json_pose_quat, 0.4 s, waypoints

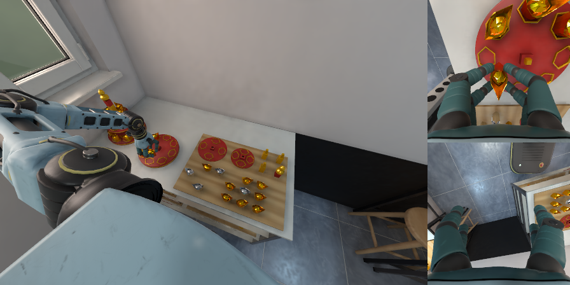R 299 -368 1121, 0 0 -100, 0 100 0, 112, tips 19 -66 131, 19 66 131, -19 66 131, -19 -66 131. L 259 553 840, 1 0 -100, 97 25 1, 14, tips 19 15 131, 19 -15 131, -19 -15 131, -19 16 130. Base. Head 36 52. Camera 112 45 1454, 50 36 -79, 59 -81 0
{"right": {"position": [0.299, -0.368, 1.121], "rotation": [0.002, 0.000, 1.000, 0.002], "gripper": 0.112, "thumb": [0.019, -0.066, 0.131], "index": [0.019, 0.066, 0.131], "middle": [-0.019, 0.066, 0.131], "ring": [-0.019, -0.066, 0.131]}, "left": {"position": [0.259, 0.553, 0.840], "rotation": [0.001, 0.612, 0.790, 0.003], "gripper": 0.014, "thumb": [0.019, 0.015, 0.131], "index": [0.019, -0.015, 0.131], "middle": [-0.019, -0.015, 0.131], "ring": [-0.019, 0.016, 0.130]}, "base": [0.000, 0.000, 0.000], "head": [0.627, 0.907]}

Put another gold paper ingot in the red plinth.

{"left": {"position": [0.229, 0.562, 0.820], "rotation": [0.000, 0.606, 0.795, 0.002], "gripper": 0.012, "thumb": [0.019, 0.014, 0.130], "index": [0.019, -0.013, 0.130], "middle": [-0.019, -0.013, 0.130], "ring": [-0.019, 0.015, 0.130]}, "head": [0.626, 0.908]}
